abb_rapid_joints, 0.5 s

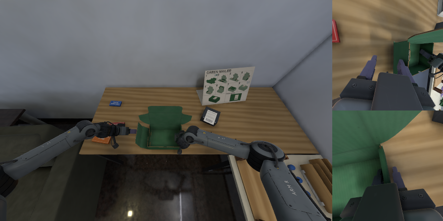R joints 58 26 -95 87 -48 -53 135, 524 -110 27, 49 -7 -87, -4 -100 6, 29. L joints 57 59 -84 95 -38 1 111, 520 232 104, 29 -51 -81, -19 -86 48, 60. Torso joints 487. Base. Head 0 57. Camera 230 0 827, 54 0 -84, 0 -100 0
T_ROB_R: MoveAbsJ [58.4,26.3,-95.1,87.4,-48.4,-52.7,135.4], vmax, fine, tool0;
T_ROB_R: g_MoveTo 28.9;
T_ROB_L: MoveAbsJ [57.5,58.5,-83.9,94.7,-37.9,1.0,110.6], vmax, fine, tool0;
T_ROB_L: g_MoveTo 60.3;
Set_torso [487.3];
Set_base [0.0,0.0,0.0];
Set_head [0.1,57.3];

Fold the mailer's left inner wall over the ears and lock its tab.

T_ROB_R: MoveAbsJ [58.3,26.3,-95.7,87.4,-47.3,-53.2,135.1], vmax, fine, tool0;
T_ROB_L: MoveAbsJ [54.7,49.6,-84.4,96.7,-30.1,-8.8,111.2], vmax, fine, tool0;
T_ROB_L: g_MoveTo 57.5;
Set_head [0.2,57.3];
